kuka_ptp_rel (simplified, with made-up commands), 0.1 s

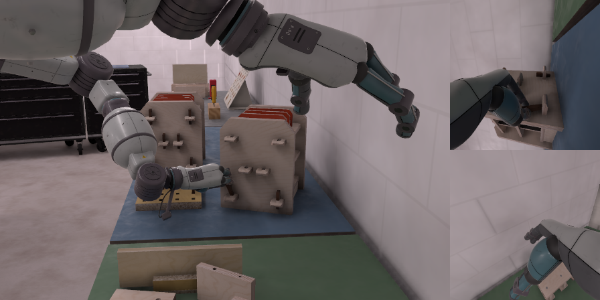R joints 118 61 -105 85 67 -40 97, 905 -433 456, 48 51 -72, 73 -69 0, 119, tips 21 -14 152, 34 129 154, 9 130 155. L joints 84 42 -115 93 -22 -84 71, 796 333 96, 53 76 -37, -82 36 -44, 0, tips 22 -45 152, 25 -69 155, 9 -56 79. Torso joints 541. Base. Camera 704 -1005 565, 7 96 -26, 100 -7 -1

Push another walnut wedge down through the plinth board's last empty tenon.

R: PTP_REL {A1 -0.02, A2 -0.03, A3 0.00, A4 -0.06, A5 0.03, A6 0.02, A7 -0.03}
L: PTP_REL {A1 0.67, A2 -0.17, A3 0.11, A4 -0.01, A5 2.29, A6 1.26, A7 -2.59}
L: GRIP(0.6)
